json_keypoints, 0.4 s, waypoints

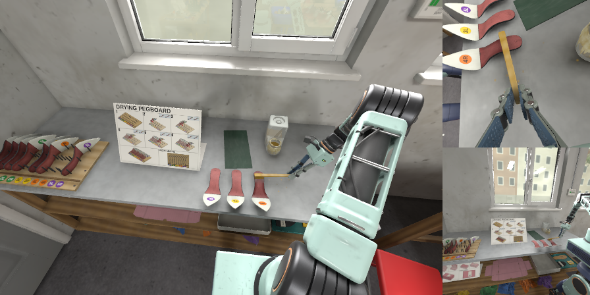R 490 -139 50, -19 52 -83, 98 5 -19, 13. Base. Head 6 49. Camera -3 143 762, 66 7 -75, 10 -99 0
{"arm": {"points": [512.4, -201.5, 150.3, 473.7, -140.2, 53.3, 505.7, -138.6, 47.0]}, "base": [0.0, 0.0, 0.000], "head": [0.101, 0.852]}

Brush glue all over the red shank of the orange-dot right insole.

{"arm": {"points": [550.8, -202.3, 141.4, 509.5, -142.1, 45.0, 537.7, -140.6, 38.2]}, "base": [0.1, 0.0, 0.000], "head": [0.098, 0.850]}
